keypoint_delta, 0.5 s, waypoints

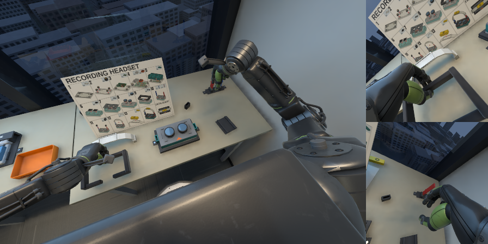R 147 411 455, 0 100 0, -1 0 100, 26, tips 15 26 124, 24 68 125, 7 67 125, -10 40 66, -21 39 59. L -330 557 167, -1 100 1, 34 1 -94, 9, tips 15 -35 124, 23 -59 125, 6 -59 125, -10 -41 58, -21 -40 53. Base. Head -20 58. Camera 622, 0 85 53, 100 0 0

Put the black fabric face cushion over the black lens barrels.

R500500501501501495501501504t500500500i500500500m500500500r500500500l500500500 L597442560498500507504500490t502483494i499509497m500509496r499499498l500499499
